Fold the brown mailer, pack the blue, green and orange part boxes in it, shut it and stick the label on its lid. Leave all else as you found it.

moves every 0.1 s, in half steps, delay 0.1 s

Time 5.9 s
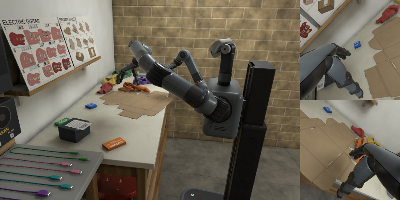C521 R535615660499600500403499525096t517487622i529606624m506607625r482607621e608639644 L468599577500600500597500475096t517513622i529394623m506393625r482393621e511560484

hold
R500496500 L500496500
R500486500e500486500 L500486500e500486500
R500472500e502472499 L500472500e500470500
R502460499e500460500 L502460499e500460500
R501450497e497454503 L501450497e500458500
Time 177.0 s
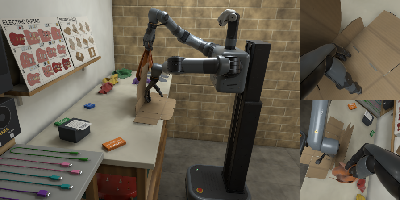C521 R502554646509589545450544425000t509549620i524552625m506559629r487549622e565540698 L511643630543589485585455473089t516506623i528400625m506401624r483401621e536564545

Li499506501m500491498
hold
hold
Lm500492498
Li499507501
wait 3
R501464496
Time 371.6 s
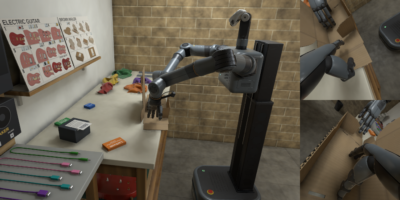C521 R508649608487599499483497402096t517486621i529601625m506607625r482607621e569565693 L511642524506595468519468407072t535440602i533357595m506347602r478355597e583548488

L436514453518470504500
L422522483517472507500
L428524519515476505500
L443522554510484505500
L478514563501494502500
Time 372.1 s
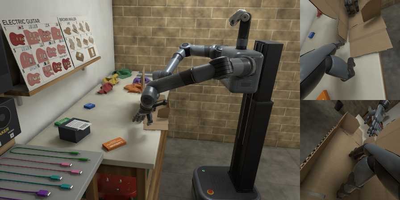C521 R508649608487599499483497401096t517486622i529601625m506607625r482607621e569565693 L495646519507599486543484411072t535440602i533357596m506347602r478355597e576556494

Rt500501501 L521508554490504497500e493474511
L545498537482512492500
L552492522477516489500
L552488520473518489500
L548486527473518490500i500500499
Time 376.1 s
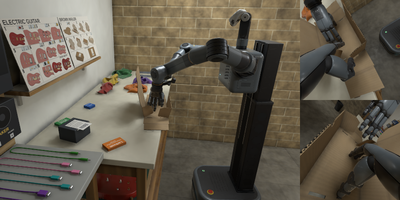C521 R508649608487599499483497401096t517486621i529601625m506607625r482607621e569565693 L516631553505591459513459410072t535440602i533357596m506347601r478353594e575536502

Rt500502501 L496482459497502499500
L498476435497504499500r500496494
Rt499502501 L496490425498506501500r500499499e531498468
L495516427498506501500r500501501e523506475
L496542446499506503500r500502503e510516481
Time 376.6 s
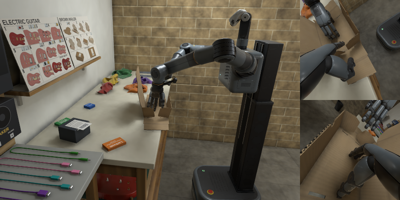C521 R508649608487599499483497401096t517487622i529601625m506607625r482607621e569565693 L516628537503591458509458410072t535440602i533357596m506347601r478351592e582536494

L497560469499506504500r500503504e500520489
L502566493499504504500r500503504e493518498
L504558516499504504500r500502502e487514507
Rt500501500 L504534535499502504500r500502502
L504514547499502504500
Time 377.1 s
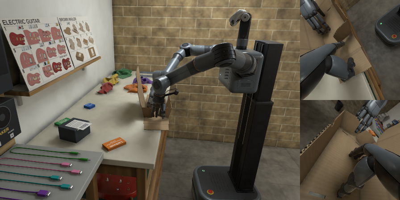C521 R508649608487599499483497401096t516487622i529601625m506607625r482607621e569565693 L517642537497590458508458410072t535440602i533357596m506347601r478355597e580540494

L506504551
Rt501501500 L510506552i501496494
L513506548
L519504546r500499499e488490519
L528504541i501496494
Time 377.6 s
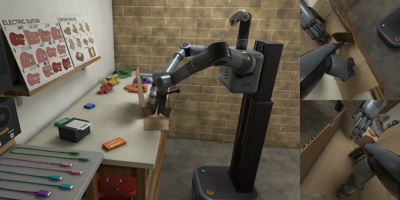C521 R508649608487599499483497401096t517488622i529601625m506607625r482607621e569565693 L521643550496590457508458410072t535440602i533356595m506347601r478356597e576539499

L526506531r500499498
Rt500499500 L512506515r500500499
Rt501500500 L501504504i501496494r500501500
Rt500501500 Lr500500501
Li501496494
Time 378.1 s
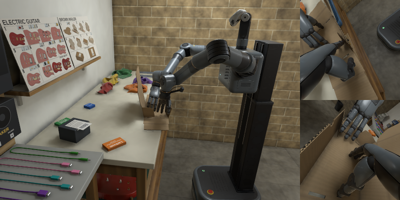C521 R508649608487599499483497401096t517488622i529601625m506607625r482607621e569565693 L526643555496590457508458410074t535440602i534353591m506347601r478356596e576538500

Rt500502500 Li501496494
Rt501503501 Li500498496
Rt501504501 Li500500499
Li500501502
Li500501501
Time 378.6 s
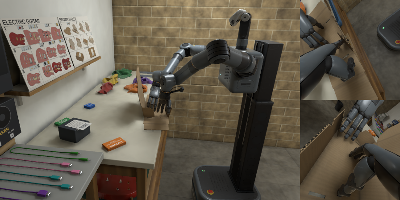C521 R508649608487599499483497401096t517490622i529601625m506607625r482607621e569565693 L526643555496590457508458410074t535440602i534352590m506347601r478355597e576538500

hold
Li500502503
Li499508510
Li499510512
Li499510511
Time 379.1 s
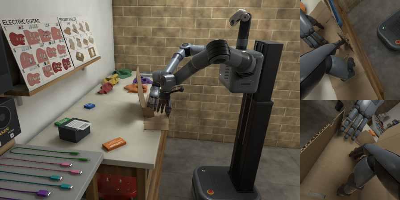C521 R508649608487599499483497401096t517490622i529601625m506607625r482607621e569565693 L526643555496590458508458410071t535440602i533359598m506347601r478355597e576538500

Li499508507
Li500502502
Li501495495
Li501489488
L496502499i501490488
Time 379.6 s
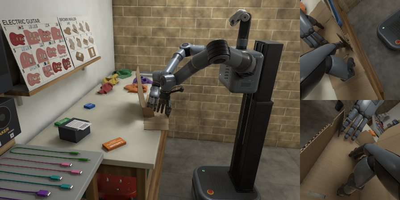C521 R508649608487599499483497401096t517490622i529601625m506607625r482607621e569565693 L526643554496590457508458410070t535440602i533360599m506347601r478355597e576538500

Li501491487
Li501493491
L489494498501498496500i500499498
L473470490500496489500i499504506
L466450487502496487500
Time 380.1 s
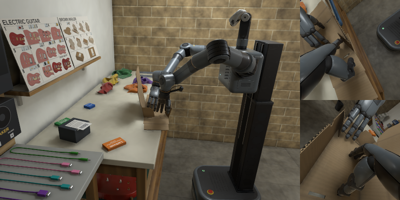C521 R508649608487599499483497401096t517490622i529601625m506607625r482607621e569565693 L524640553500591457508458410074t535440602i534353590m506347601r478355597e576538500

L472438487i499504506
L478444480506498498500i500503504e521482486
L481464460515498501500
L485484441524500502500
L486498433528500501500
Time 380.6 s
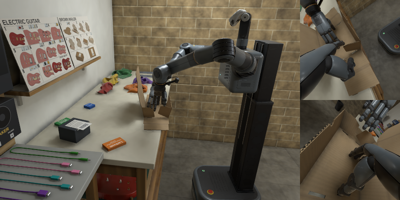C521 R508649608487599499483497401096t517490622i529601625m506607625r482607621e569565692 L519627545502595468508468405071t535440602i533358597m506347601r478355597e583537492

L488502443523500500500
L492504471513500500500
hold
hold
hold
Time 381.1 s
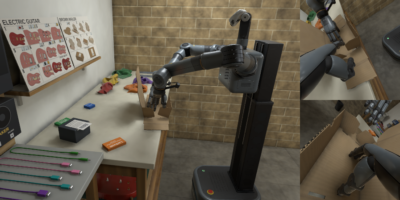C521 R508649608487599499483497401096t518491622i529601625m506607625r482607621e569565692 L518627538501598479508479403071t535440602i533358597m506347601r478355597e588540487

L496504499500500500500
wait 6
Rt500502501
hold
hold
Rt500501500
hold
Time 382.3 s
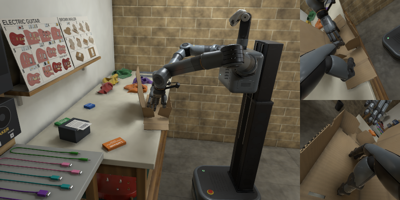C521 R508649608487599499483497401096t518491622i529601625m506607625r482607621e569565693 L518627538501598479508479403071t535440602i533358597m506347601r478355597e588540487

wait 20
Rt499501500
hold
hold
hold
Rt500501500
hold
Rt500502500
hold
hold
Rt500502501
L494504496497500499500
L494508477487498498500
L491518458475496496500e491488512
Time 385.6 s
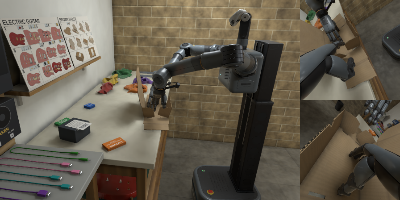C521 R508649608487599500483497401096t517491622i529601625m506607625r482607621e569565692 L518628536502597475509475404071t535440602i533358597m506347601r478355597e587540487

L489540468474494492500
Rt500501500 L487562488480494490500
L490562512486494490500
L493544532491494493500
L495524544497496497500
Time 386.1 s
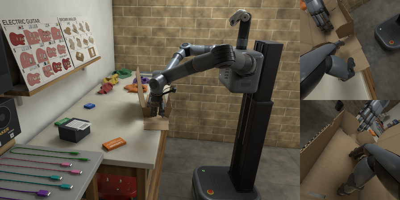C521 R508649608487599500483497401096t517491622i529601625m506607625r482607621e569565693 L517640534511591459511458410071t535440602i533358597m506347601r478355597e578542495

L497512550499498498500e476498528
L495506551e479492529
L490504550502498499500
Rt500501500 L488504549
L483504547
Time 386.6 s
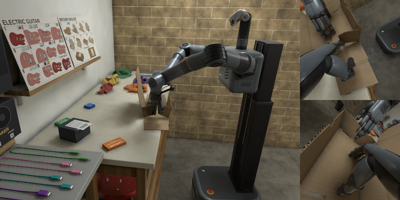C521 R508649608487599500483497401096t517491622i529601625m506607625r482607621e569565692 L516641548512590459513458410071t535440602i533358597m506347602r478356597e572542502

L474504546r500500499
Rt501501500 L471506542r500497495
L480504526
L490504508r499495493
L493504498500500500500r500497496
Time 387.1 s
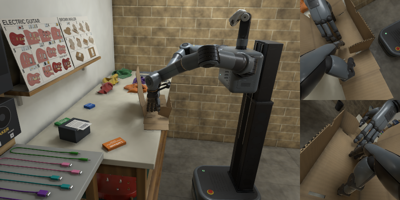C521 R508649608487599500483497401096t517491622i529601625m506607625r482607621e569565692 L512642556512590459513458410071t535440602i533358597m506347601r478354594e568544508

Lr500499500
Lr500504506
hold
Lr501508510
Lr501507507
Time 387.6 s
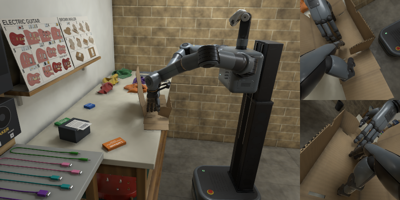C521 R508649608487599500483497401096t517491622i529601625m506607625r482607621e569565692 L511642556512591459512458410071t535440602i533358597m506347601r478357599e567545508

Lr500504504
Lr500496495
Lr499495494
Lr499494493
Lr499494492
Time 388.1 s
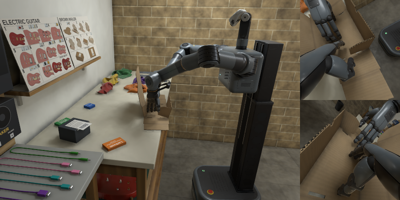C521 R508649608487599500483497401096t517491622i529601625m506607625r482607621e569565693 L511642556512590459513458410071t535440602i533358597m506347601r478358599e567545508

Lr499492490
Lr499493490
Lr500497496
Lr500502503
Lr500504506
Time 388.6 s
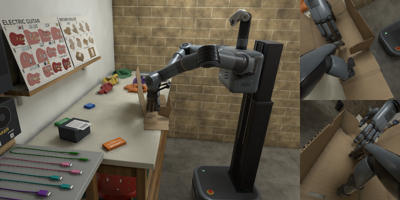C521 R508649608487599500483497401096t517491622i529601625m506607625r482607621e569565692 L511642556512590459513458410071t535440602i533358597m506347601r478351590e567545508

Lr500504506
Lr501505506
Lr501505507
L497500499500500500500r501506507
L509478490498504505500
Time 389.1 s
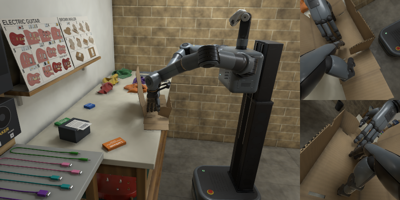C521 R508649608487599500483497401096t517491622i529601625m506607625r482607621e569565692 L512641556512591459512458410071t535440602i533358597m506347601r478359601e568544508

L521454482498510511500r500500499e535454468
L522442479503508509500r499495494e543456461
L516446479512504504500r499494493e543474459
L507470478522502501500
L500496477528504501500r500499499
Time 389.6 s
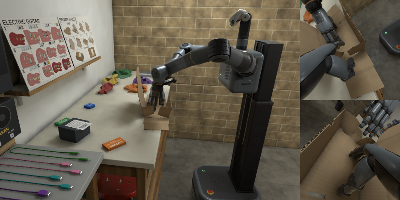C521 R508649608487599500483497401096t517491622i529601625m506607625r482607621e569565692 L517628551503594466510466406071t535440602i533358597m506347601r478355597e579537497

L496510476532504501500
L494516477532504501500
L494518479532504501500
L495518480532504501500
L493512486522502501500
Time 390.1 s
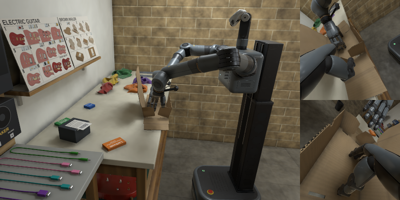C521 R508649608487599500483497401096t518491622i529601625m506607625r482607621e569565693 L517632546500600497506497400071t535440602i533358597m506347601r478356597e586546487

L494506494
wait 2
Rt500501500
L496504499
hold
L496504501
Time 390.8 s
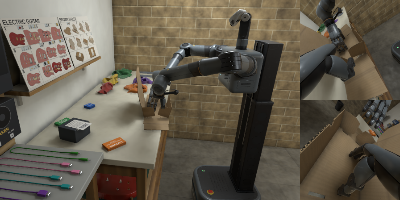C521 R508649608487599499483497401096t517491622i529601625m506607625r482607621e569565693 L517632546500600500506500400071t535440602i533358597m506347601r478356597e586547486

hold
hold
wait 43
L494524506515502501500
L492544513530504500500
L492554513536504500500
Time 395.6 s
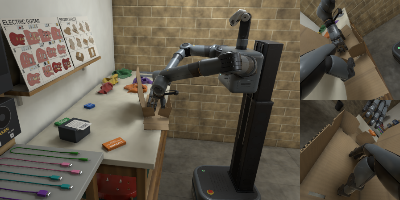C521 R508649608487599500483497401096t517491622i529601625m506607625r482607621e569565692 L517635547499600508505508400071t535440602i533358597m506347601r478356597e585552486

L491552512534504500500
L494544508523502500500e495558498
L496536506513500500500e501544497
L495530504509500501500e500532500
L495528504506500500500e502530499
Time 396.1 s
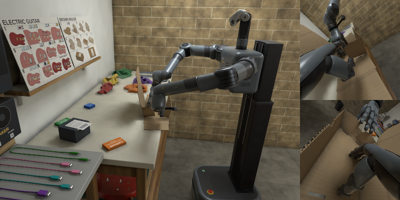C521 R508649608487599500483497401096t517491622i529601625m506607625r482607621e569565692 L516646551499595530503530405071t535440602i533358597m506347601r478356597e584566485

Rt501501501 L497530503506500500500
L496528501
L496520501502500499500
Li500504505
Li499506508r500501501
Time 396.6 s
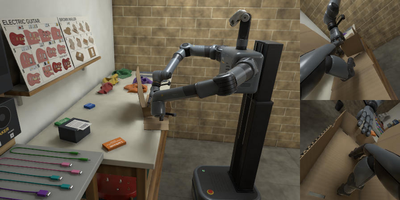C521 R508649608487599500483497401096t518492622i529601625m506607625r482607621e569565693 L516651552499594535504535406073t535440602i534355593m506347601r478355596e584571486

L499510498i499507508r500502502
Li499509510
L499512498i499509510
Li499510510
Lr500499499
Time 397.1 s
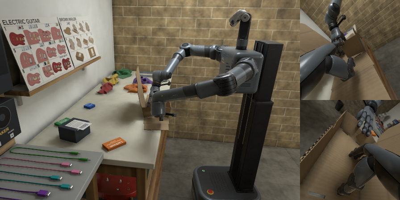C521 R508649608487599500483497401096t518492622i529601625m506607625r482607621e569565693 L515651552499593536504536407071t535440602i533358597m506347601r478357598e584571486

Li499507507
Li500499499r500499498
Li501491490r500499499
Li501490488
Li501490488r500501502
